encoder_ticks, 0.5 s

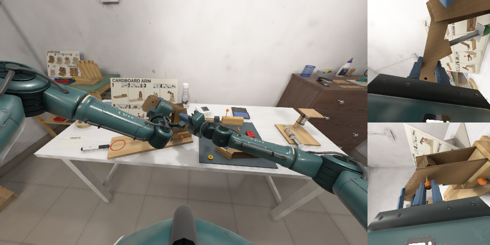R joints 59 36 -77 100 -12 -19 -26, 584 7 181, 72 69 -10, 10 -24 -97, 14. L joints 106 20 -126 110 8 -93 -1, 589 109 251, 98 18 -1, -11 56 -82, 31. Torso joints 325. Base. Head 0 38. Camera 116 0 515, 79 0 -62, 0 -100 0
2722,2453,1167,3189,1907,1834,1754,14,3251,2273,610,3303,2135,985,2039,31,325,0,0,2048,2048,2481

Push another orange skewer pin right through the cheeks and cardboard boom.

2736,2439,1163,3163,1916,1845,1754,0,3250,2271,606,3305,2125,979,2043,0,325,0,0,2048,2049,2481
